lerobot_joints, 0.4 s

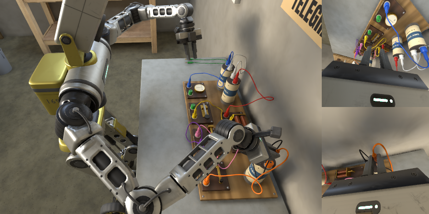R joints 66 47 -56 92 -140 63 -138, 650 -277 257, 81 -1 -59, -2 -100 0, 11. L joints 78 66 -65 101 105 -80 144, 464 251 255, 17 -47 -87, 94 34 0, 24. Torso joints 411. Base. Camera 291 -582 845, 1 66 -75, 100 -4 -2
{"right_j1.pos": 65.6, "right_j2.pos": 47.3, "right_j3.pos": -55.6, "right_j4.pos": 92.1, "right_j5.pos": -140.5, "right_j6.pos": 63.4, "right_j7.pos": -137.9, "right_grip.pos": 10, "left_j1.pos": 78.0, "left_j2.pos": 66.1, "left_j3.pos": -65.2, "left_j4.pos": 101.3, "left_j5.pos": 105.3, "left_j6.pos": -80.0, "left_j7.pos": 144.1, "left_grip.pos": 22, "t1.pos": 411.4, "forward.pos": 0.0, "left.pos": 0.0, "turn_left.pos": 0.0}

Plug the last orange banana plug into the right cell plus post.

{"right_j1.pos": 64.0, "right_j2.pos": 47.1, "right_j3.pos": -56.0, "right_j4.pos": 90.5, "right_j5.pos": -141.9, "right_j6.pos": 59.8, "right_j7.pos": -138.1, "right_grip.pos": 0, "left_j1.pos": 78.0, "left_j2.pos": 66.1, "left_j3.pos": -65.2, "left_j4.pos": 101.3, "left_j5.pos": 105.3, "left_j6.pos": -80.0, "left_j7.pos": 144.1, "left_grip.pos": 22, "t1.pos": 411.4, "forward.pos": 0.0, "left.pos": 0.0, "turn_left.pos": 0.0}
